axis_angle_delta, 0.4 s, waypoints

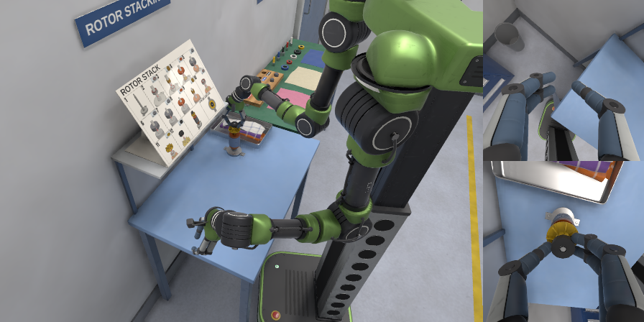R 439 -474 186, -1 2 -100, -100 4 1, 28, tips 0 -25 145, 12 20 147, -12 20 147. L 464 262 302, 47 0 -88, 23 -97 12, 24, tips 0 21 146, 12 -20 147, -12 -20 146. Base. Camera 303 767 1153, 5 -71 -70, -99 -10 2

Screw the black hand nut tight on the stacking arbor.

right position: 0.1 0.0 0.0; rotation: 0.01 0.02 -1.00 2.5; gripper: 2.5; thumb: 0.0 0.1 0.0; index: 0.0 0.0 0.0; middle: 0.0 0.0 0.0
left position: 0.0 0.0 0.0; rotation: -0.19 -0.98 -0.05 0.1; thumb: 0.0 0.0 0.0; index: 0.0 0.0 0.0; middle: 0.0 0.1 0.0
base: 0.0 0.0 0.0
